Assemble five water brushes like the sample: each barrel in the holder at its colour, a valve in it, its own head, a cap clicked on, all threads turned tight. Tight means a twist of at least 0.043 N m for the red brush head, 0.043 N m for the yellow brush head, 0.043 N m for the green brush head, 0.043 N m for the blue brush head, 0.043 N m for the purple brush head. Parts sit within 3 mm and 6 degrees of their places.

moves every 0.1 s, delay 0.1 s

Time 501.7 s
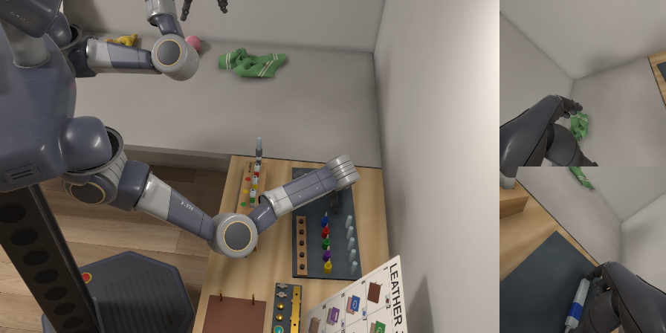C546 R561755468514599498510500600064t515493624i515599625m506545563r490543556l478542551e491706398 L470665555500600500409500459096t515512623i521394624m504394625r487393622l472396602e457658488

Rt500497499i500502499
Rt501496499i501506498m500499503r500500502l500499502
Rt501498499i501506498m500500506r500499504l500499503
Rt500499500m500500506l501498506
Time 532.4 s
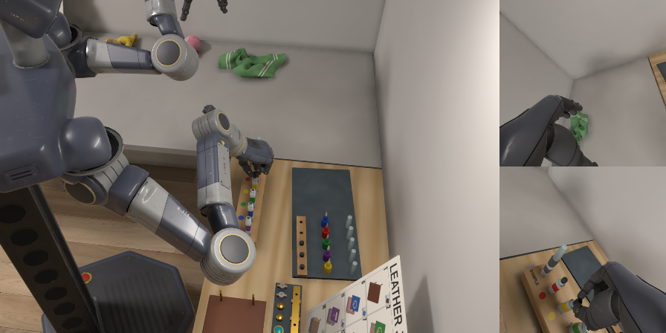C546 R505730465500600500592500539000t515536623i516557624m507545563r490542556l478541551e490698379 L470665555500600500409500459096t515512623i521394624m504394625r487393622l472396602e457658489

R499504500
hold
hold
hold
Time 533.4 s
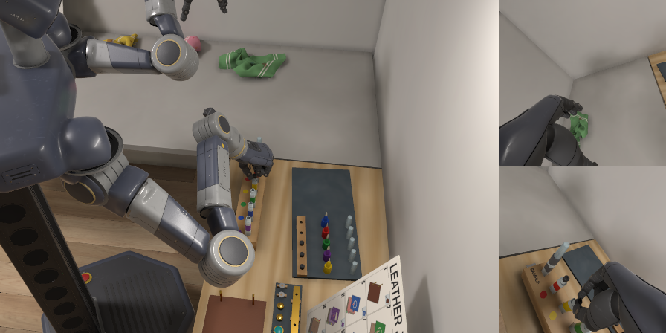C546 R505731465500600500592500539003t515534624i516559625m507545563r490541556l478541551e490699378 L470665555500600500409500459096t515512623i521394624m504394625r487393622l472396602e457658489

Rt500497500i499502500m500500502r500500502l500499501
Rt500498500i499503500m500499507r500499503l501497503
R500497499t500498501m500499505r500499507l501499505
R503492495t500498501i500502501m500498505l501499504e501493496
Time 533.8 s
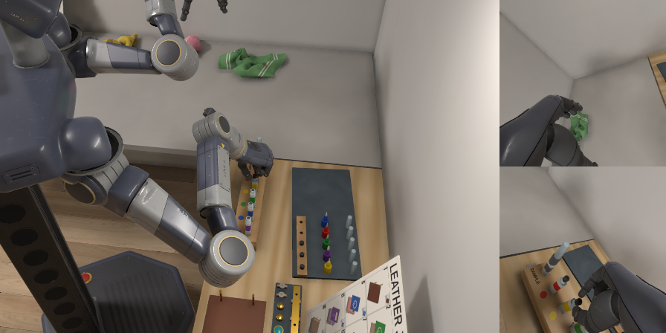C546 R505731465500600500592500539008t515530624i515563625m507544565r490541558l478540552e490699378 L470665555500600500409500459096t515512623i521394624m504394625r487393622l472396602e457658489

R510493487500503500500m499500505e498493488
R520500474500509500500i500501500m499500505r500500502l500500502e490499480
R527508465500513500500t500503499i500498499m499501504r500500503l500500503e484504475
R529513462500514500500t501508498i501493498m500501501r500500501l500500502e481506475
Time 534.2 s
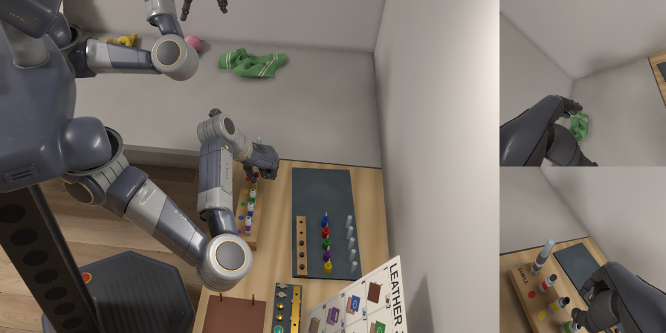C546 R510730459500600500594500533010t515528625i515565626m506543572r490540563l479539557e488697373 L470665555500600500409500459096t515512623i521394624m504394625r487393622l472396602e457658489

R529515462500514500500t501502500i500499500m500501501r500500502l500500502e482505478
R529516463500514500500t500505499i500496499m500501500r499500500l501500500
R529516463500514500500t501508498i501493498m500500497r500500497l501500498
R528516464499514500500t501511497i501490497r500500497
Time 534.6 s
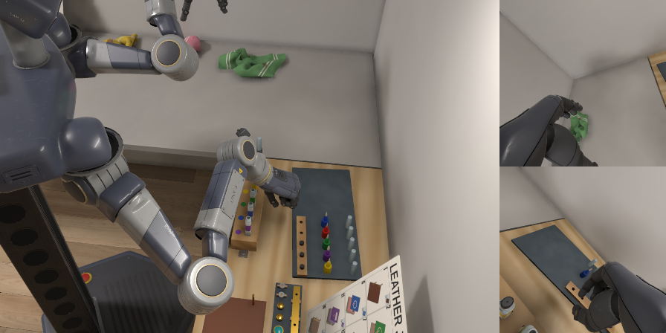C546 R524736443500600500599500512005t515533624i516562625m506544573r490540566l479539559e480700363 L470665555500600500409500459096t515512623i521394624m504394625r487393622l472396602e457658489

R525514468499512500500t499495502i499504502m500500502r500500501l500500501e490503492
R518511476500508500500m500500502r500500502l500500502e493500493
R511506485500504499500t499491502m500500502
R504502494m500500501r500500501
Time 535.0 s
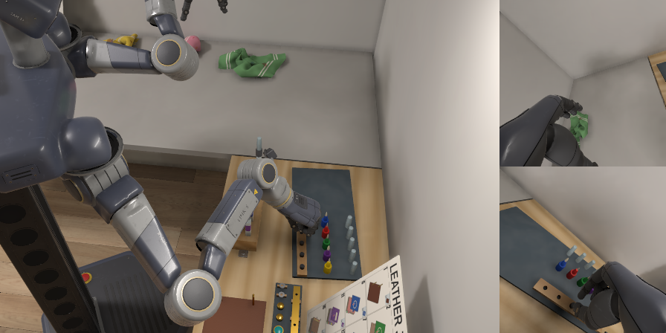C546 R535743429499600500600501495003t515534624i516561625m506544573r490540565l479539559e475701359 L470665555500600500409500459096t515512623i521394624m504394625r487393622l472396602e457658489

hold
hold
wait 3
R498498501
hold
